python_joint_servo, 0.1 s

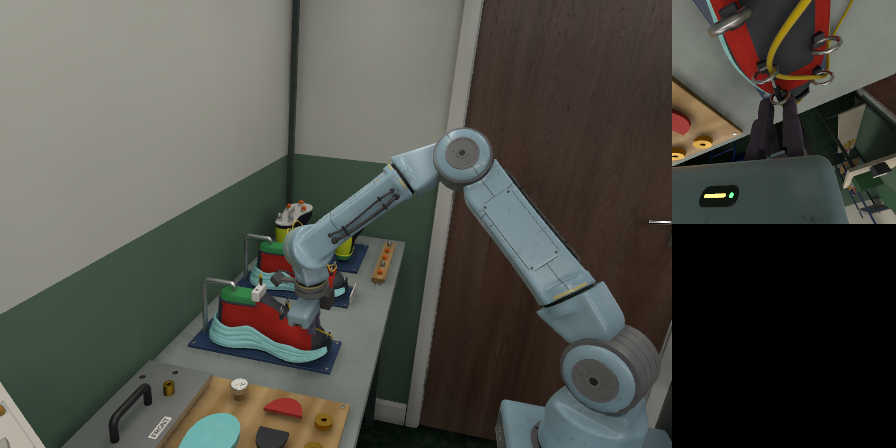R joints 35 44 38 98 152 -67 51, 572 -138 93, -6 -21 -98, -13 -97 21, 12. Torso joints 506. Camera 367 722 630, 19 -92 -33, -97 -22 7
arm.servo_j([0.617, 0.773, 0.657, 1.713, 2.654, -1.171, 0.890])
arm.gripper.move(0.012)
torso.move(0.506)

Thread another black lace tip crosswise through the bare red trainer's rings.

arm.servo_j([0.617, 0.772, 0.658, 1.713, 2.653, -1.171, 0.888])
arm.gripper.move(0.014)
